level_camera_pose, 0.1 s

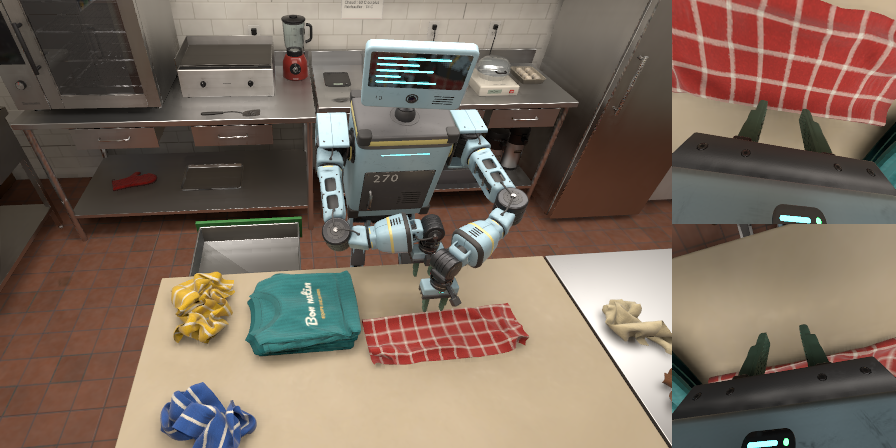R 339 1092 975, 1 100 -1, 99 -1 12, 43. L 350 1092 823, 0 100 0, -99 0 -11, 46. Base. Camera 2004, 2 67 75, 100 -3 0
R585773494501600499599499512043 L587773456500600500401500489046 B500500500

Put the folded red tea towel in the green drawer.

B549519500
